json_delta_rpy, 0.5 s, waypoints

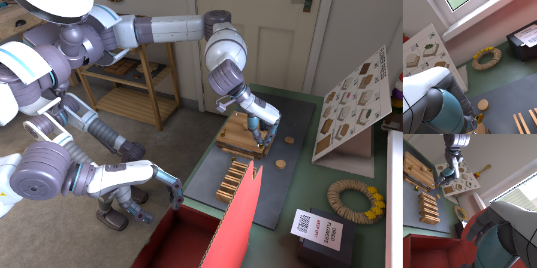R 740 -363 209, 47 0 -88, 57 76 31, 46, tips 22 25 153, 30 92 154, 6 91 154. L 859 46 101, 6 0 -100, -97 -23 -6, 0, tips 21 -49 153, 26 -66 155, 8 -55 79. Base. Camera 1014 -612 740, -38 64 -67, 89 45 -7

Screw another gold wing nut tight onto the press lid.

{"right": {"position": {"x": -0.1, "y": -1.2, "z": -0.2}, "rotation": {"roll": 0.0, "pitch": 0.0, "yaw": -0.1}, "thumb": {"thumb_x": 0.1, "thumb_y": 0.4, "thumb_z": 0.0}, "index": {"index_x": 0.0, "index_y": 0.5, "index_z": 0.0}, "middle": {"middle_x": 0.0, "middle_y": -0.2, "middle_z": 0.0}}, "left": {"position": {"x": -15.1, "y": 22.3, "z": -4.2}, "rotation": {"roll": -0.1, "pitch": 0.2, "yaw": -2.8}, "thumb": {"thumb_x": 3.8, "thumb_y": -17.0, "thumb_z": -6.0}, "index": {"index_x": 1.6, "index_y": 16.7, "index_z": -6.5}, "middle": {"middle_x": 0.0, "middle_y": 0.6, "middle_z": 0.1}}, "base": {"forward": 0.0, "left": -0.1, "turn_left": 0.0}}
